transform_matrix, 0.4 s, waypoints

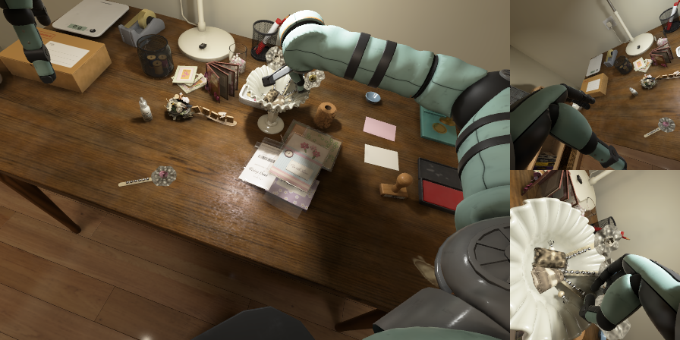R 571 -405 132, -12 -35 -93, 95 -30 -1, 3, tips 15 27 91, 16 47 92, 5 37 57. L 475 22 381, 0 0 -100, -100 0 0, 81, tips 13 10 103, 18 -89 104, 3 -90 105. Camera 161 -38 550, 46 -32 -83, -45 -89 9
right matrix: 0.278 0.953 -0.120 0.571 0.887 -0.303 -0.349 -0.405 -0.369 -0.009 -0.929 0.132; gripper: 0.003; thumb: 0.015 0.027 0.091; index: 0.016 0.047 0.092; middle: 0.005 0.037 0.057
left matrix: 0.001 -1.000 -0.002 0.475 -1.000 -0.001 0.002 0.022 -0.002 0.002 -1.000 0.381; gripper: 0.081; thumb: 0.013 0.010 0.103; index: 0.018 -0.089 0.104; middle: 0.003 -0.090 0.105

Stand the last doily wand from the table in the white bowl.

right matrix: 0.281 0.956 -0.087 0.576 0.921 -0.294 -0.254 -0.350 -0.269 -0.008 -0.963 0.164; gripper: 0.007; thumb: 0.014 0.026 0.091; index: 0.015 0.053 0.092; middle: 0.005 0.037 0.060
left matrix: 0.001 -1.000 -0.001 0.475 -1.000 -0.001 0.000 0.023 0.000 0.001 -1.000 0.381
